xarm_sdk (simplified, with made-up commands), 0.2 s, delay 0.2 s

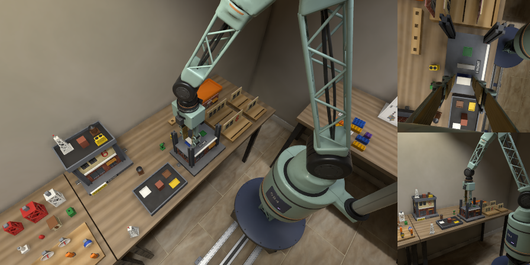R 368 -443 133, 0 0 -100, -19 98 0, 58. Base. Camera 640 36 930, -33 -49 -80, -83 55 1
arm.set_servo_cartesian([368.0, -442.6, 133.3, -179.9, 0.1, -168.9])
arm.set_gripper_position(279)
base.move(0.0, 0.0, 0.0)

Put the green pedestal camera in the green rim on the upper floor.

arm.set_servo_cartesian([367.2, -442.8, 144.8, -179.9, 0.1, -168.9])
